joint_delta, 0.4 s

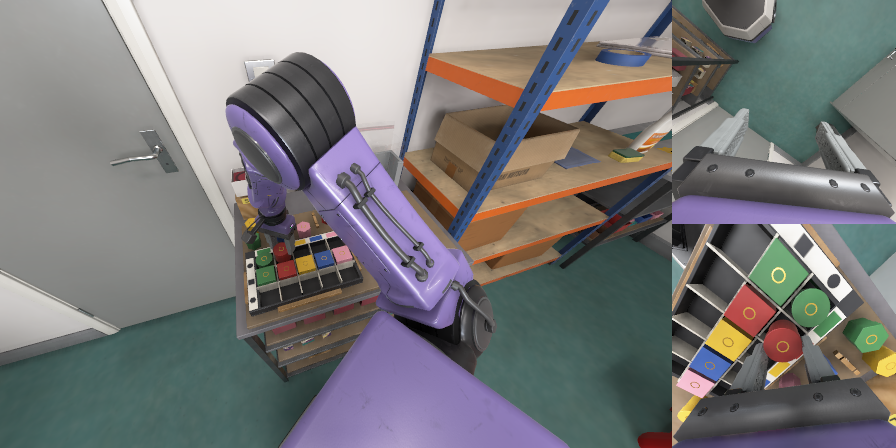R joints 144 -11 -12 107 37 -47 59, 488 -278 847, 0 0 -100, 94 35 0, 49. L joints 165 -14 -38 98 49 -94 -12, 429 402 1100, 0 0 -100, 0 100 0, 94. Torso joints 663. Base. Head -50 47. Camera 101 -62 1379, 44 -53 -73, -77 -64 0

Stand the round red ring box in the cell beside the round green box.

R468507504498497538482495 B500500500
